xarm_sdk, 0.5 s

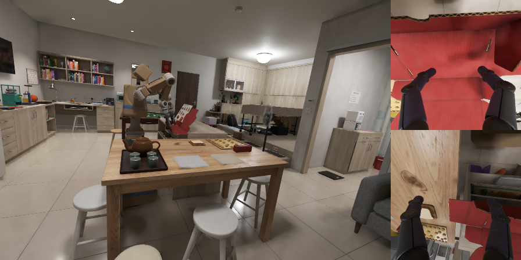R 312 -269 69, 27 -14 -95, 2 99 -14, 126, tips 0 -74 146, 0 74 147. L 432 7 65, 29 0 -96, 2 100 0, 85, tips 0 53 147, 0 -49 147. Base. Camera -91 -1855 386, 39 90 -19, 92 -38 9
right.set_servo_cartesian([312.2, -268.7, 69.4, -171.4, 15.8, -178.7])
right.set_gripper_position(850)
right.move_thumb(0.0, -74.5, 146.4)
right.move_index(0.0, 73.9, 146.9)
left.set_servo_cartesian([432.5, 6.7, 65.4, 179.8, 17.0, 178.6])
left.set_gripper_position(574)
left.move_thumb(0.0, 52.9, 146.8)
left.move_index(0.0, -48.8, 147.3)
base.move(0.0, 0.0, 0.0)

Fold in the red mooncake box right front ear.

right.set_servo_cartesian([316.4, -271.8, 41.4, -171.7, 15.4, -178.9])
right.move_thumb(0.0, -74.3, 146.4)
right.move_index(0.0, 74.4, 146.9)
left.set_servo_cartesian([440.3, 5.6, 37.7, 179.8, 17.1, 178.5])
left.set_gripper_position(605)
left.move_thumb(0.0, 53.9, 145.8)
left.move_index(0.0, -52.8, 146.3)
base.move(-0.1, 0.0, 0.0)
